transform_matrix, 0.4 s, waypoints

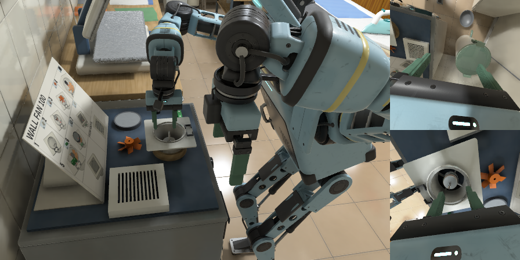R 457 -29 968, -1 0 -100, 100 -6 -1, 51. L 390 425 1250, 0 0 -100, 0 100 0, 110. Base. Camera 532 822 1630, -16 -76 -62, -98 17 4
right matrix: 0.056 0.998 -0.009 0.457 0.998 -0.056 0.003 -0.029 0.003 -0.009 -1.000 0.968; gripper: 0.051
left matrix: -1.000 0.000 0.002 0.390 0.000 1.000 0.000 0.425 -0.002 0.000 -1.000 1.250; gripper: 0.110
base: 0.000 0.000 0.000

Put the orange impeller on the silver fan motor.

right matrix: 0.446 0.895 -0.013 0.568 0.895 -0.447 -0.003 -0.051 -0.009 -0.010 -1.000 0.967
left matrix: -1.000 0.000 0.002 0.391 0.000 1.000 0.000 0.425 -0.002 0.000 -1.000 1.250
